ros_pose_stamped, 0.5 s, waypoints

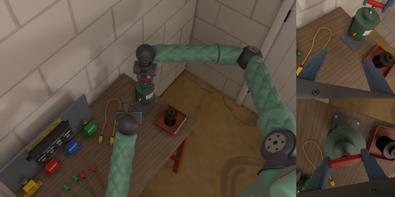R 705 -580 242, 0 -1 -100, -99 -13 0, 55. L 708 -357 285, 20 -66 -72, -96 -29 0, 70. Camera 425 311 1584, 15 -50 -85, -95 -30 1
right_pose: {position: {x: 0.7048, y: -0.5801, z: 0.2417}, orientation: {x: 0.752, y: -0.659, z: 0.000, w: 0.003}}
right_gripper: {position: 0.0550}
left_pose: {position: {x: 0.7082, y: -0.3575, z: 0.2847}, orientation: {x: 0.747, y: -0.552, z: 0.298, w: 0.220}}
left_gripper: {position: 0.0697}

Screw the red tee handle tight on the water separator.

right_pose: {position: {x: 0.7052, y: -0.5785, z: 0.2316}, orientation: {x: 0.749, y: -0.662, z: 0.000, w: 0.002}}
right_gripper: {position: 0.0452}
left_pose: {position: {x: 0.7082, y: -0.3571, z: 0.2849}, orientation: {x: 0.747, y: -0.552, z: 0.298, w: 0.221}}
